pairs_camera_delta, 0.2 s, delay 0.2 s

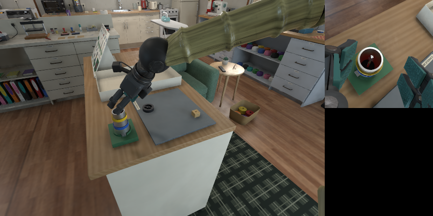R -140 -24 562, -54 47 70, 46 -53 71, 75. Camera 476, 0 -80 -60

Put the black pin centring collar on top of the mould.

position x=+35 y=-31 z=+66 rotation rx=-0.1 ry=-13.3 rz=-10.1
